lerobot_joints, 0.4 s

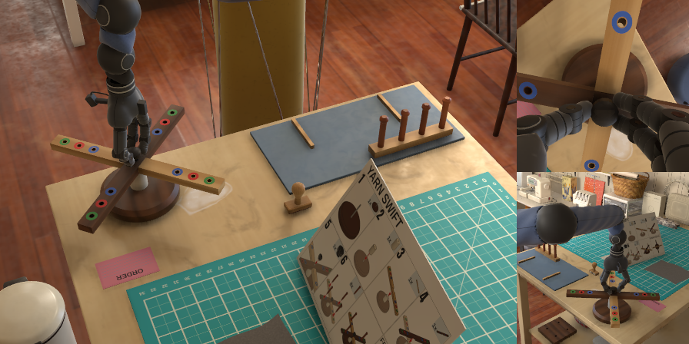R joints 115 49 -123 94 -75 14 -25, 809 -435 1040, 1 -1 -100, -92 39 -1, 23, tips 0 -23 176, 15 22 177, -15 22 178. Torso joints 741. Base. Camera 2104 -316 2163, -72 9 -69, 15 99 -2
{"j1.pos": 115.3, "j2.pos": 48.7, "j3.pos": -123.4, "j4.pos": 93.6, "j5.pos": -75.0, "j6.pos": 14.5, "j7.pos": -25.0, "grip.pos": 15, "thumb_x.pos": 0.0, "thumb_y.pos": -23.2, "thumb_z.pos": 175.9, "index_x.pos": 15.2, "index_y.pos": 21.6, "index_z.pos": 177.2, "middle_x.pos": -15.2, "middle_y.pos": 22.4, "middle_z.pos": 177.8, "t1.pos": 740.6, "forward.pos": 0.0, "left.pos": 0.0, "turn_left.pos": 0.0}

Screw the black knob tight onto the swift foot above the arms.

{"j1.pos": 112.5, "j2.pos": 50.0, "j3.pos": -118.6, "j4.pos": 93.3, "j5.pos": -77.9, "j6.pos": 12.9, "j7.pos": 19.6, "grip.pos": 5, "thumb_x.pos": 0.0, "thumb_y.pos": -4.9, "thumb_z.pos": 168.6, "index_x.pos": 15.2, "index_y.pos": 8.7, "index_z.pos": 172.6, "middle_x.pos": -15.2, "middle_y.pos": 7.6, "middle_z.pos": 172.9, "t1.pos": 740.7, "forward.pos": 0.0, "left.pos": 0.0, "turn_left.pos": 0.0}
